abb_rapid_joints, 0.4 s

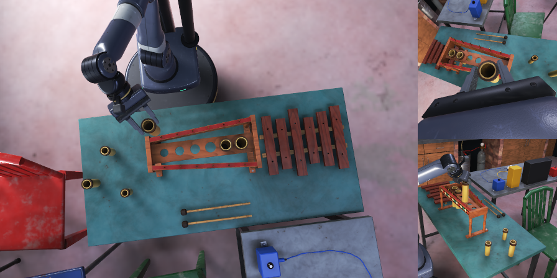R joints 21 -7 72 34 84 -45, 423 -5 394, 61 36 -70, 51 -86 0, 45. Torso joints 286. Base. Camera 587 160 1306, -11 2 -99, 13 99 0
MoveAbsJ [20.8,-7.2,72.4,33.9,83.8,-45.5], vmax, fine, tool0;
g_MoveTo 45.0;
Set_torso [285.8];
Set_base [0.0,0.0,0.0];

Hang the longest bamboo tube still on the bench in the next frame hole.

MoveAbsJ [2.9,-1.7,66.7,29.6,78.9,-38.3], vmax, fine, tool0;
g_MoveTo 35.4;
Set_base [0.1,0.0,0.0];
